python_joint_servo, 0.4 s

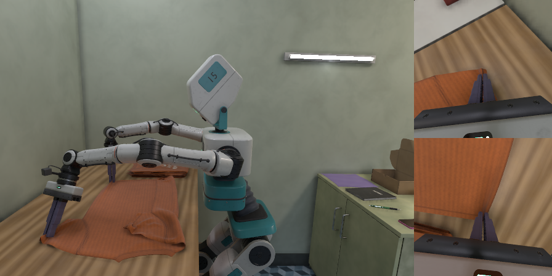R joints 103 12 -112 46 -68 85 -68, 620 -154 14, 1 0 -100, 99 14 1, 5. L joints 105 22 -126 48 -88 77 -89, 673 371 18, 20 43 -88, 91 -41 1, 4. Torso joints 202. Base. Camera 195 1207 518, -6 -98 -19, -100 5 3
right.servo_j([1.793, 0.215, -1.948, 0.797, -1.184, 1.490, -1.185])
right.gripper.move(0.005)
left.servo_j([1.841, 0.379, -2.194, 0.842, -1.528, 1.347, -1.556])
left.gripper.move(0.004)
torso.move(0.202)
base.move(0.000, 0.000, 0.000)

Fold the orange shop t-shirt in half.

right.servo_j([1.797, 0.222, -1.948, 0.811, -1.185, 1.488, -1.179])
right.gripper.move(0.003)
left.servo_j([1.854, 0.369, -2.198, 0.839, -1.526, 1.381, -1.535])
left.gripper.move(0.000)
